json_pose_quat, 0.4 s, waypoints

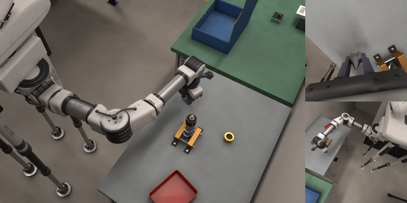R 724 301 887, -2 0 -100, 87 -49 -1, 30. Base. Camera 877 -356 1932, -23 47 -85, 90 43 0
{"arm": {"position": [0.724, 0.301, 0.887], "rotation": [0.003, -0.863, -0.505, 0.009], "gripper": 0.030}, "base": [0.000, 0.000, 0.000]}

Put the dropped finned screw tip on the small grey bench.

{"arm": {"position": [0.742, 0.310, 0.850], "rotation": [0.003, -0.870, -0.493, 0.005], "gripper": 0.000}}
